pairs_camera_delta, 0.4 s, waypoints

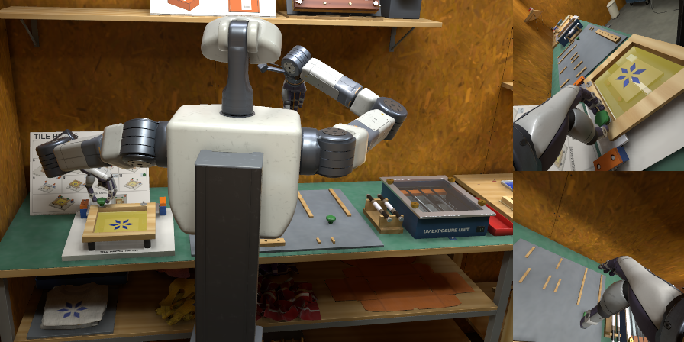R 103 -188 1798, -4 93 36, 5 -36 93, 96, tips 15 -12 123, 21 106 124, 4 106 125, -13 107 122, -28 104 102. L -531 94 1855, -3 93 37, -100 0 -8, 29, tips 15 -24 124, 24 -68 126, 7 -68 126, -10 -43 56, -22 -42 51. Base. Camera 869, 4 -93 -36

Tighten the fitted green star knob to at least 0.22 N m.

R: position x=+0 y=+0 z=+0 thumb thumb_x=+0 thumb_y=+0 thumb_z=+0 | L: position x=+0 y=+0 z=+0 rotation rx=-0.6 ry=+2.8 rz=+1.3 grip=+11 thumb thumb_x=+0 thumb_y=+7 thumb_z=+0 index index_x=+0 index_y=-8 index_z=+0 middle middle_x=+0 middle_y=-7 middle_z=+0 ring ring_x=+0 ring_y=+1 ring_z=+2 little little_x=+0 little_y=+0 little_z=+1 | base forward=+0 left=+0 turn_left=+0.0
